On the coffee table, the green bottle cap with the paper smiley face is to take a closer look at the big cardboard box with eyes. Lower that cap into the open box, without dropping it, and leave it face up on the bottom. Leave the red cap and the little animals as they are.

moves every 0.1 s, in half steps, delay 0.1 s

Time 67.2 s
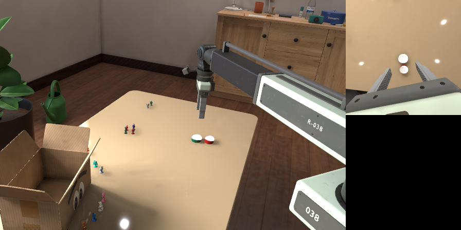C526 R539646560500600499498501600076e549579538

R500556500e500544497
R500556500e500544497
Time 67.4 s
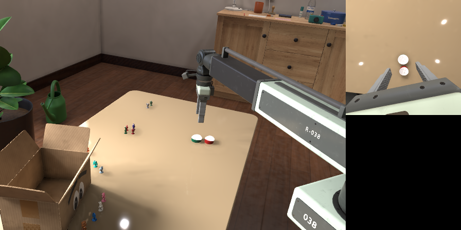C526 R539651560500600499498501600076e549584538

R500556500e500544497
R500554500e500544497
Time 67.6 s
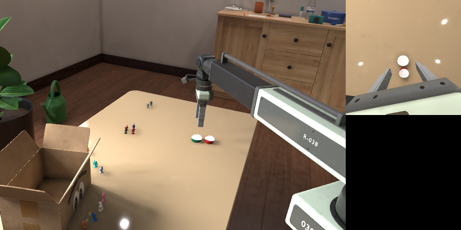C526 R539656560500600499498501600076e549589538

R500550500e500544497
R500544500e500544497
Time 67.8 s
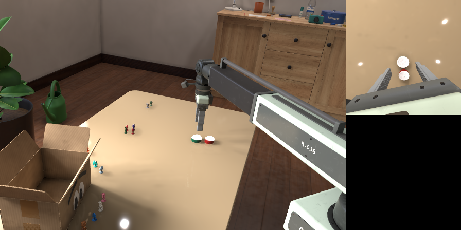C526 R539659560500600499498501600076e549591538

R500532500e500532497
R500518500e500518497
